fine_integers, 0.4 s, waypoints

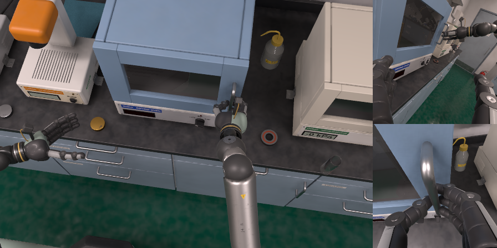R 634 -490 296, 84 4 -54, 1 -100 -5, 6, tips 0 -11 145, 23 4 145, 0 12 147, -23 12 147. L 463 -39 280, 45 -89 -7, -83 -45 32, 126, tips 0 76 145, 23 -74 147, 0 -74 147, -23 -74 147. Camera 93 -435 1378, 39 6 -92, 15 -99 0
63382,-49045,29626,-27151,278,-14728,580,0,-1106,14450,2303,395,14494,0,1244,14677,-2303,1205,14687,46265,-3905,27975,16801,-6872,12726,12610,0,7575,14485,2303,-7410,14652,0,-7410,14652,-2303,-7410,14652

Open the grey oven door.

60677,-48638,29685,-27165,4,-14395,0,0,346,13780,2303,141,14353,0,360,14361,-2303,227,14360,46297,-3933,27963,16787,-6872,12735,12610,0,7575,14485,2303,-7410,14652,0,-7410,14652,-2303,-7410,14652
